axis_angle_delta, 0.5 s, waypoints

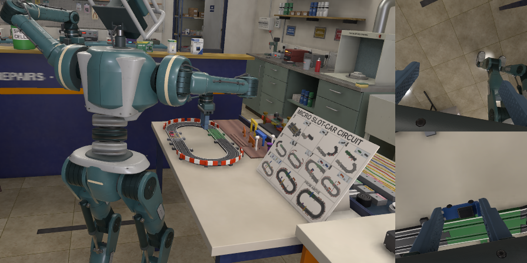R 474 -201 59, 0 -1 -100, 82 57 0, 49. L 326 445 319, 0 0 -100, 0 -100 0, 110. Base. Camera -1078 -675 581, 90 29 -33, 33 -94 6

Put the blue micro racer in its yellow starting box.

right position: -4.9 10.3 -1.0; rotation: 0.89 0.45 -0.05 0.3; gripper: 3.8
left position: 0.0 0.0 0.0
